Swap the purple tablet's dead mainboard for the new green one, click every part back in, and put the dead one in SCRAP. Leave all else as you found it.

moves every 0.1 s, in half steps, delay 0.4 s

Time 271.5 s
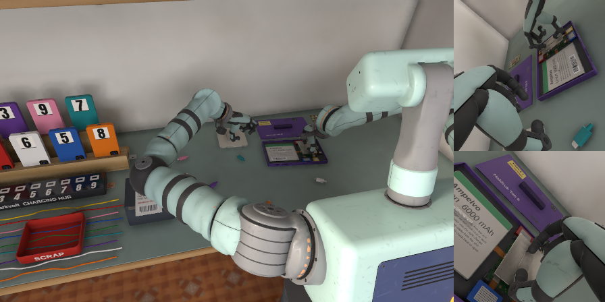C539 R574664462500600501490499599015t514520591i515558592m505538553e648595434 L520650458516598508414518453019t514483590i514438591m506463562e464619379

R502504499
R502504499
R502504499
R502508499
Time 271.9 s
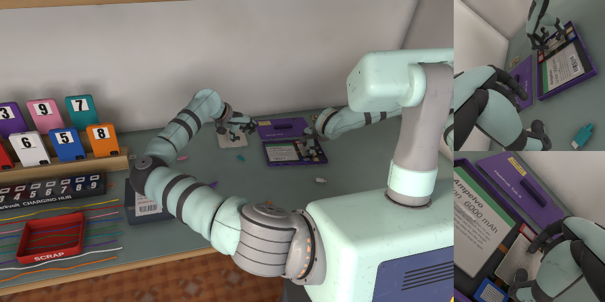C539 R574665461500600501491499600015t514520591i515558592m505538553e647596434 L520650458516598508414518453019t514483590i514438591m506463562e464619379

R502514499
R502516499
R502520499
hold
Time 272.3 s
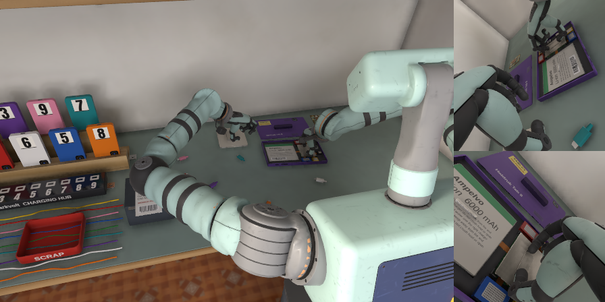C539 R574666461500600502491498600015t514520591i515558592m505538553e647597434 L520650458516598509414518453019t514483590i514438591m506463562e464619379

hold
R502522499t501511497i501487496
R502524499t501515496i502484494
Ri502483494
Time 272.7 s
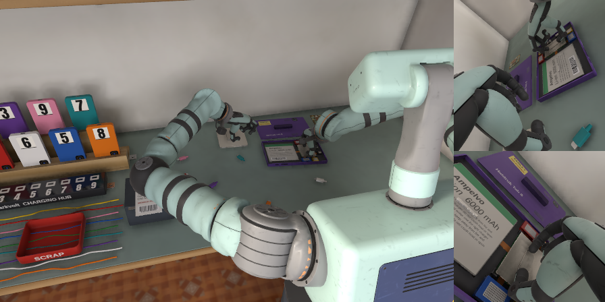C539 R574666461500600502491498600015t514520589i515558591m505538553e647597434 L520650458516598509414518453019t514483590i514438591m506463562e464619379

hold
hold
R502516499t501508498i501491497
R504510499t501500500i501500500
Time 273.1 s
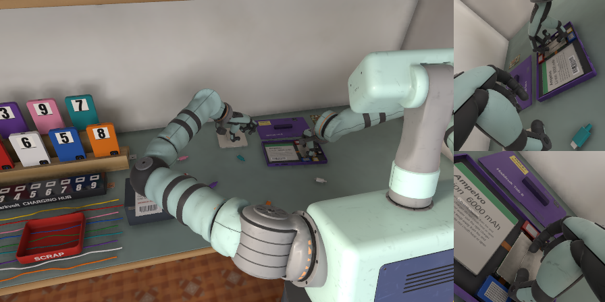C539 R574667461499600502491498600015t514520589i515559590m505538553e647598434 L520650458516598509414518453019t514483590i514438591m506463562e464619379

R504506499t500499500i500501500
R502500499t500498500i500502500
R502496499t499497501i499503501
R503488497i500503501
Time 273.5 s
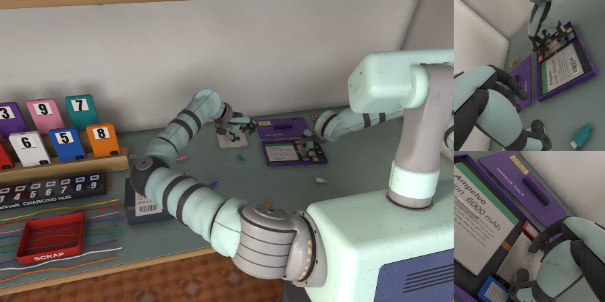C539 R574667461500600501491499600016t514520589i515558590m505538553e647597434 L520650458516598508414518453019t514483590i514438591m506463562e464620379

R507474496
R511462497498500499500i500501500m500499503
R511454499498498499500i499501500m500500505
R511454499i499501501m500500505
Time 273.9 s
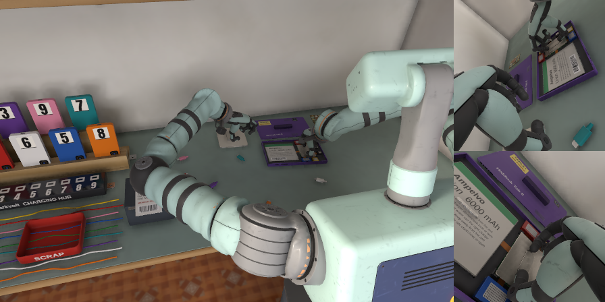C539 R574666462500600501491499600019t514517590i515561591m505538553e647597434 L520650458516598508414518453019t514483590i514438591m506463562e464619379

R509470498m500500505
Rt500499501m500499504
Rm500499503
Rm500500502
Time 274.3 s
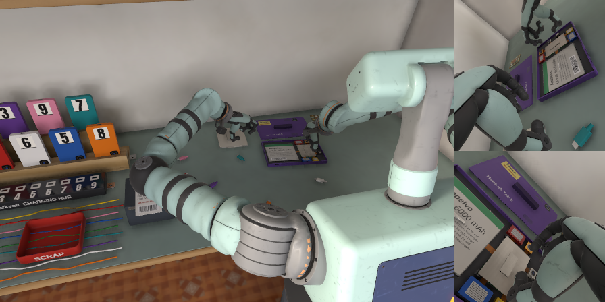C539 R576657461500600500490500600020t514517590i514562591m505537557e651591433 L520650458516598509414518453019t514483590i514438591m506463562e464619379

hold
Rt500498503i499503504m500500504
Rt501492510i500511511m499504519
Rt502482513i502521513m498523537
Rt502478509i503522507m499544537
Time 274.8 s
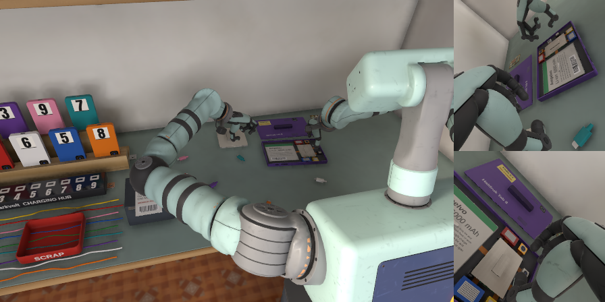C539 R577656462500600500490500600021t513516591i514562592m505537562e651591432 L520650458516598508414518453019t514483590i514438591m506463562e464619379

Rt500482504i502511502m501545524
Rt498491500i503505499m499533507
Rt498496499m500517500
hold
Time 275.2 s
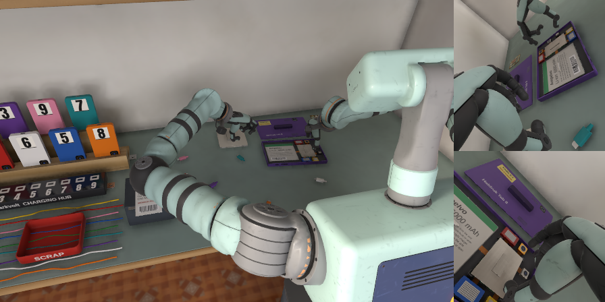C539 R577656461500600500490500600057t515500604i515584605m504555598e651591432 L520650458516598509414518453019t514483590i514438591m506463562e464619379

Rm500503500
Rt499499500
hold
Rt499501501i500498501
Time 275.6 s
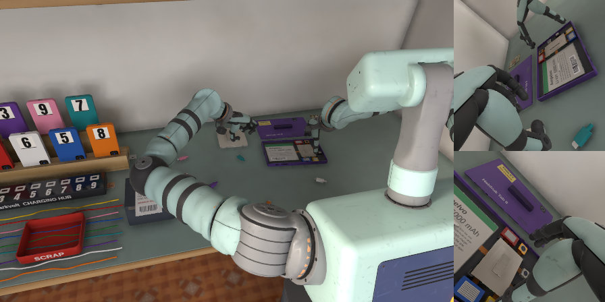C539 R577656461500600500490500600081t513491604i518589604m504589605e651591432 L520650458516598509414518453019t514483590i514438591m506463562e464619379

R496496507t500511501i500491501m500494500
R491498518i500485501m500488500
R483500537499498502500t500512501m500488500
R473500559t500509500i500490500m500488500
R464500575500498500500t500506499i500489500m500488500
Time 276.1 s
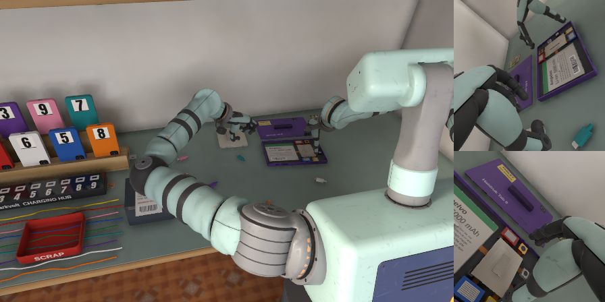C539 R576656462500600500490500600081t513491604i518586605m504588605e651591432 L520650458516598509414518453019t514483590i514438591m506463562e464619379

R456498587t500508499i500488500m500488500
R455498591502496501500t500509500i500491500m500488500e431528509
R459500586t500510500i500495500m500495500
R465498571t500501500i500499500m500498500
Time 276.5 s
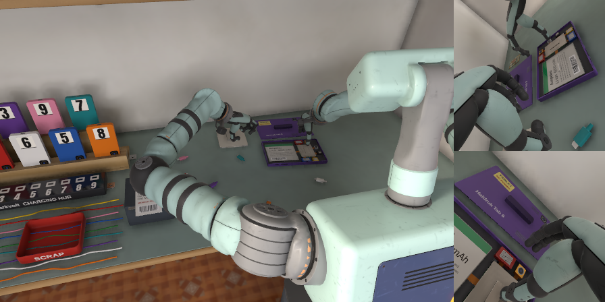C539 R570657474500600499489501599054t513505605i518570606m504573605e644595434 L520650458516598509414518453019t514483590i514438591m506463562e464619379

R474498555t500506499i500494499m500497499
R486498534502498501500t500502500i500499500m500497500
R497498512502498501500t500505499i500497499
Rt501514497i499493498m500495499
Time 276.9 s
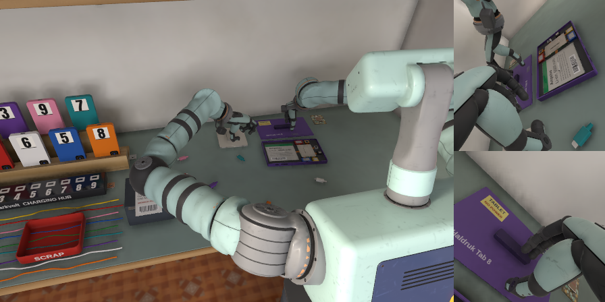C539 R561657493501600499487501599035t513514605i518561606m504563605e630600435 L520650458516598508414518453019t514483590i514438591m506463562e464619379

Rt500501500i500502500m499500500
Ri500502501m500499500
R501504496t499497501i500503501
R503514497502496501500t500505499i500496499m500498499
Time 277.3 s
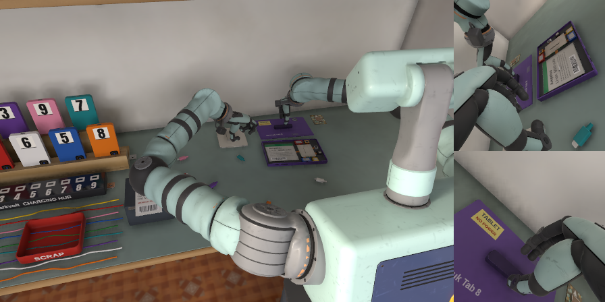C539 R559658497500600499486501599026t513520604i518557604m504560605e626602435 L520650458516598509414518453019t514483590i514438591m506463562e463619379

R503522497t500501500i500499500m499500500
R503524497499498502500t501507499i500496500m500498500
R503518497t500498501i500502501m500500501
R503510497
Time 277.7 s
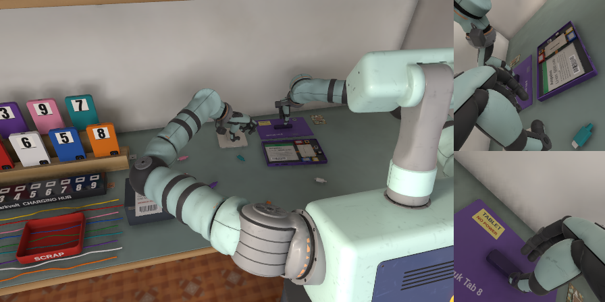C539 R559659497500600500485500599025t513521604i518558605m504558605e626603435 L520650458516598508414518453019t514483590i514438591m506463562e464619379

R501502496
hold
hold
hold
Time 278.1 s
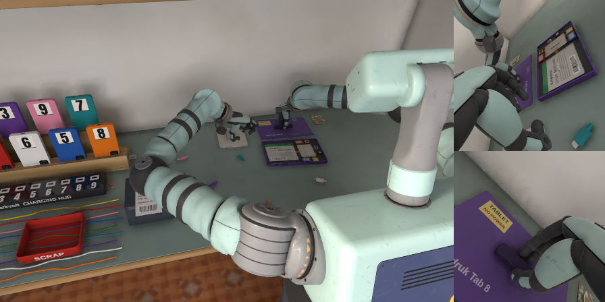C539 R559664497500600500484500599022t513522604i518557605m503558605e626606435 L520650458516598508414518453019t514483590i514438591m506463562e464619379

hold
hold
R503496497
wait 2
Rt500501500i500499500m500499500
Rt500506500i500494500m500494500
hold
Rt500505500i500494500m500494500
Rt500501500i500498500m500499500
Rt500507498i500495499m500498499
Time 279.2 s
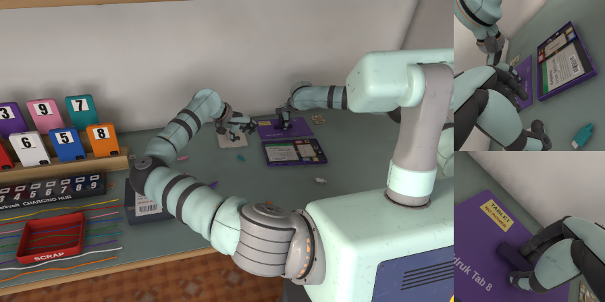C539 R559664497499600500484500599024t513521605i518557606m503557606e626606435 L520650458516598508414518453019t514483590i514438591m506463562e464619379

Rt501515495i500491497m500496498
Rt502520492i499487495m500493497
hold
Rt502519493i499487495m501492497
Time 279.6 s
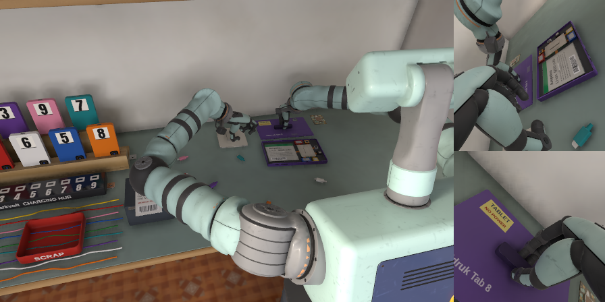C539 R559664497499600500484500599014t513525605i518552606m503552606e626606435 L520650458516598508414518453019t514483590i514438591m506463562e464619379

hold
hold
R502492499
R502488499
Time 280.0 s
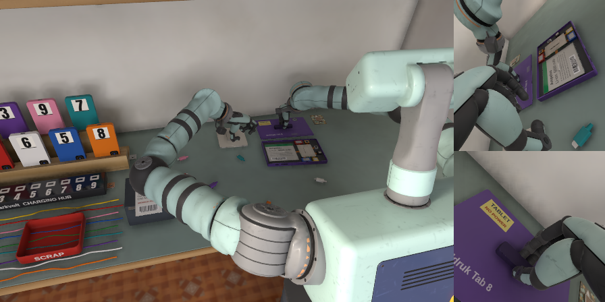C539 R559664497499600500484500599011t513528604i517551605m503552605e626606435 L520650458516598508414518453019t514483590i514438591m506463562e464619379

R503480497
R502474492
R504472478
R507474460
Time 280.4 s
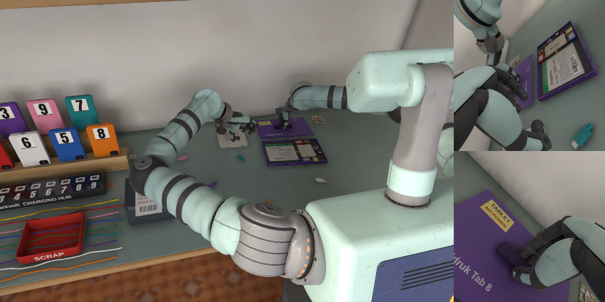C539 R559664497499600500484500599011t513528604i517551605m504551605e626606435 L520650458516598508414518453019t514483590i514438591m506463562e464619379

R509482434500502500500e525472499
R510490413500504500500
R511496403500506500500
R509498403498506499500
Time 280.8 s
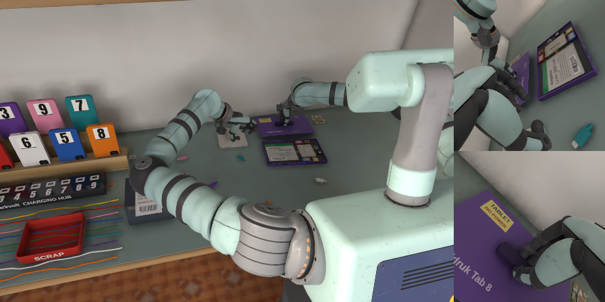C539 R559659494499600500484500599011t513528604i517551605m504551605e630602435 L520650458516598508414518453019t514483590i514438591m506463562e464619379

R509498411
R509498419498504499500
R506504441
R504508464
